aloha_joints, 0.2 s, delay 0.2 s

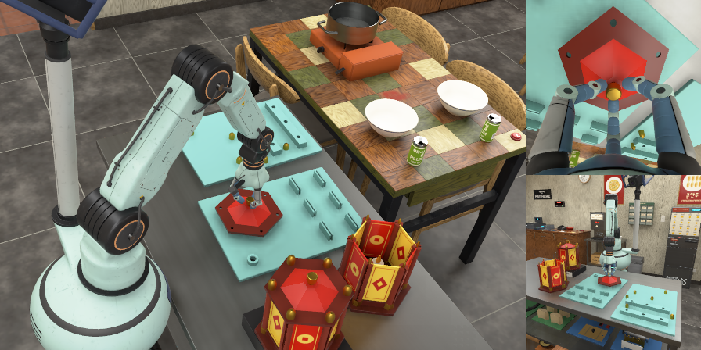R joints -19 32 115 -3 28 -66, 420 150 903, 1 1 -100, 4 100 1, 27, tips 0 -19 146, 20 12 146, -19 11 146. Torso joints 312. Base. Camera -200 -917 2186, 38 62 -69, 89 -45 8
[-0.334, 0.556, 2.004, -0.051, 0.485, -1.158, 0.19, 0.000, -0.019, 0.146, 0.020, 0.012, 0.146, -0.019, 0.011, 0.146, 0.312, 0.000, 0.000, 0.000]

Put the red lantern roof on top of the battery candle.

[-0.334, 0.555, 2.005, -0.050, 0.485, -1.159, 0.14, 0.000, -0.019, 0.147, 0.015, 0.009, 0.146, -0.017, 0.009, 0.147, 0.312, 0.000, 0.000, 0.000]
